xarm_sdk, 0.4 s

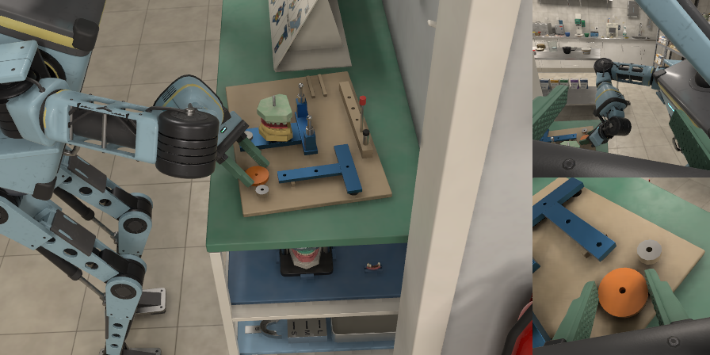R 457 -202 28, 65 -42 -63, -54 -84 1, 51. L 371 193 448, -14 -99 -7, -97 15 -18, 110. Camera 514 -1193 990, -3 71 -70, 100 -3 -6
right.set_servo_cartesian([457.4, -202.1, 28.3, 179.5, -50.7, -32.2])
right.set_gripper_position(391)
left.set_servo_cartesian([371.5, 193.2, 448.4, -110.9, -78.7, -167.7])
left.set_gripper_position(850)

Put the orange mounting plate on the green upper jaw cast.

right.set_servo_cartesian([460.9, -192.6, 74.7, 179.6, -50.6, -28.1])
right.set_gripper_position(314)
